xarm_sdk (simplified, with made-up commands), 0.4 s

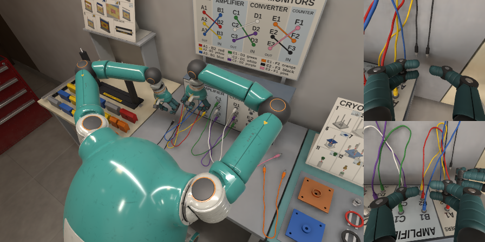R 460 40 180, 10 14 -99, -15 98 13, 18, tips 0 -18 130, 12 17 131, -12 17 130. L 451 192 96, 14 -11 -98, -14 98 -13, 17, tips 0 18 130, 12 -17 130, -12 -17 130. Base. Camera -116 -351 868, 52 43 -74, 55 -83 -10
right.set_servo_cartesian([459.9, 40.1, 179.6, 172.6, 6.6, -172.4])
right.set_gripper_position(121)
right.move_thumb(0.0, -18.0, 129.5)
right.move_index(11.5, 17.1, 130.6)
right.move_middle(-11.5, 17.0, 130.5)
left.set_servo_cartesian([451.2, 191.6, 96.0, -172.7, 6.9, -170.7])
left.set_gripper_position(118)
left.move_thumb(0.0, 17.7, 129.8)
left.move_index(11.5, -16.6, 130.1)
left.move_middle(-11.5, -17.2, 130.3)
base.move(0.0, 0.0, 0.0)

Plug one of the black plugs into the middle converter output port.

right.set_servo_cartesian([459.8, 40.6, 179.4, 172.5, 6.6, -172.5])
right.move_thumb(0.0, -18.8, 130.3)
right.move_index(11.5, 17.5, 130.4)
right.move_middle(-11.5, 17.4, 130.3)
left.set_servo_cartesian([451.0, 191.4, 51.3, -172.3, 6.8, -170.3])
left.set_gripper_position(119)
left.move_thumb(0.0, 17.4, 129.6)
left.move_index(11.5, -16.9, 130.1)
left.move_middle(-11.5, -17.9, 130.3)
base.move(0.1, 0.0, 0.0)
